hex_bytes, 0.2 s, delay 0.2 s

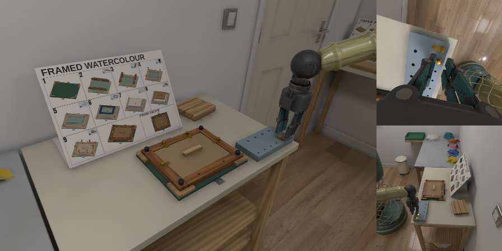R 366 447 734, 0 100 1, 61 0 -79, 23. Camera 1316, 3 52 85, 100 -5 0

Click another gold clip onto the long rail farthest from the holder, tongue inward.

7FD7FF805800800800CB6
